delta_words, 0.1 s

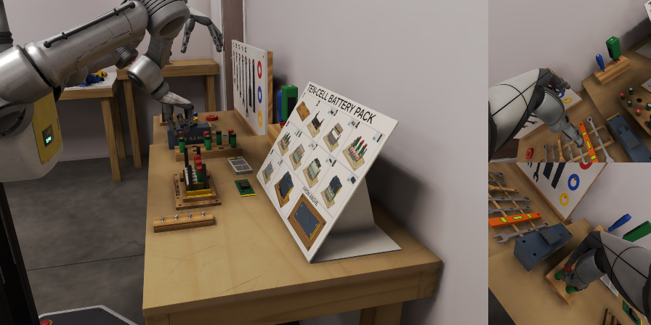R -217 370 1238, 0 100 0, 85 0 53, 4, tips 16 36 134, 17 65 135, 7 47 75, -11 44 66. L -151 123 1405, 0 100 0, -98 0 -21, 104, tips 9 10 133, 25 -112 135, 6 -113 135, -11 -113 131. Base. Camera 448, -1 36 93, 100 2 0

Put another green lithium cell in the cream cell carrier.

R up 24 near 2 tipaway 0 close 4t501516494i503484494m500500497r500501497 L right 0 tipaway 0 B500500500
